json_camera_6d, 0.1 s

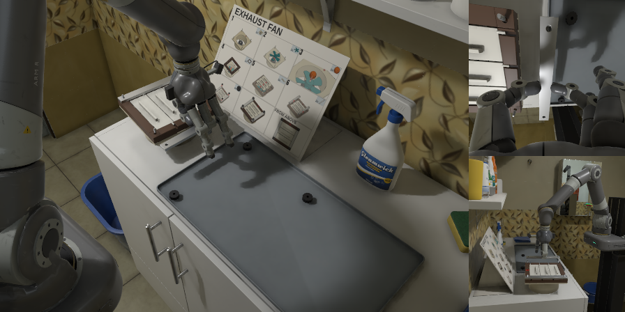R -97 -72 1052, 6 74 67, 64 49 -59, 16, tips 0 -23 158, 30 95 176, 0 17 160, -30 95 176. Camera 809, -2 -70 -71
{"arm": {"position": [-0.097, -0.072, 1.052], "rotation": [0.764, -0.468, 0.444, 0.642, 0.486, -0.593], "gripper": 0.016, "thumb": [0.000, -0.023, 0.158], "index": [0.030, 0.095, 0.176], "middle": [0.000, 0.017, 0.160], "ring": [-0.030, 0.095, 0.176]}}

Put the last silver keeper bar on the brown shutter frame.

{"arm": {"position": [-0.111, -0.101, 1.056], "rotation": [0.786, -0.448, 0.426, 0.615, 0.508, -0.603], "gripper": 0.001, "thumb": [0.000, -0.017, 0.156], "index": [0.030, 0.095, 0.176], "middle": [0.000, 0.009, 0.157], "ring": [-0.030, 0.095, 0.176]}}
